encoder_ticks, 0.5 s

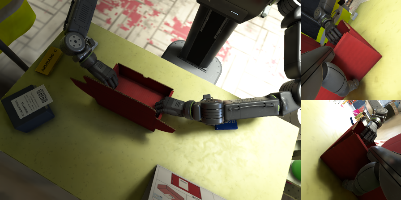R joints 69 50 -79 69 132 -66 -97, 562 -219 16, 17 27 -95, -13 96 25, 10, tips 11 28 104, 17 50 104, 4 51 104, -10 52 102, -25 54 92. L joints 70 35 -82 89 103 -39 -53, 544 9 17, 22 -24 -95, -3 97 -25, 9, tips 11 -29 102, 18 -50 103, 3 -51 103, -10 -52 101, -25 -55 92. Torso joints 582. Base. Camera 786 29 730, -33 -11 -94, -51 86 8
2837,2615,1154,2838,3554,1298,942,10,11,28,104,17,50,104,4,51,104,-10,52,102,-25,54,92,2839,2443,1111,3055,3221,1607,1448,9,11,-29,102,18,-50,103,3,-51,103,-10,-52,101,-25,-55,92,582,0,0,2048

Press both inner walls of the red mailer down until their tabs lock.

2841,2628,1165,2863,3553,1297,958,32,13,17,104,17,64,105,4,60,105,-10,59,102,-23,64,92,2845,2455,1118,3078,3215,1604,1463,31,13,-19,104,17,-65,105,3,-59,105,-10,-59,102,-24,-63,92,581,0,0,2048
